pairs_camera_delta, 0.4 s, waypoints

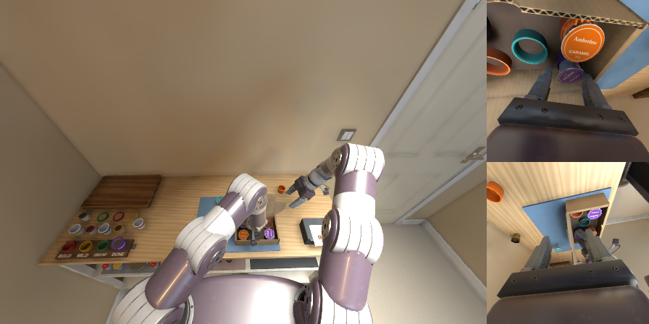R 229 178 804, -46 65 61, 2 69 -72, 66. L 8 315 879, -22 34 91, -97 -15 -17, 58. Base. Camera 902, 0 -72 -69

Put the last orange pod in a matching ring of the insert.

R: position x=+0 y=+0 z=+0 | L: position x=-1 y=-28 z=-42 rotation rx=+0.0 ry=+0.0 rz=-0.4 | base forward=+0 left=+0 turn_left=+0.0
